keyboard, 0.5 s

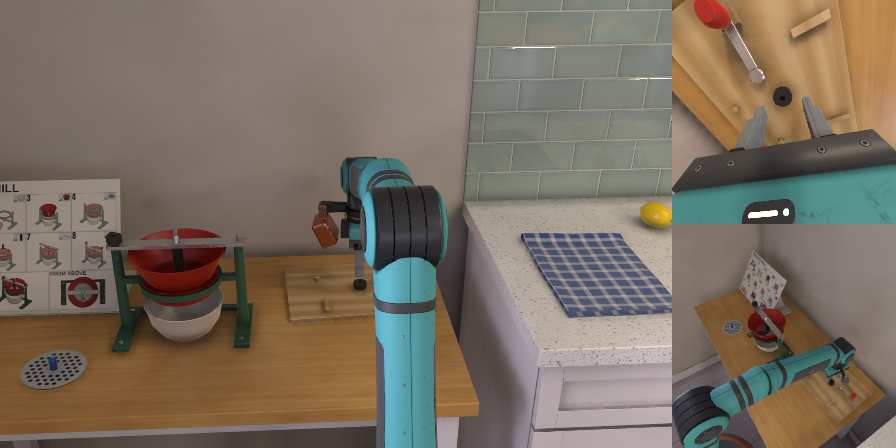R 53 831 1484, 0 100 0, -8 0 -100, 50. Camera 902, 0 44 90, 100 0 0

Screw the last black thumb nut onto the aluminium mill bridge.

> a1 f1
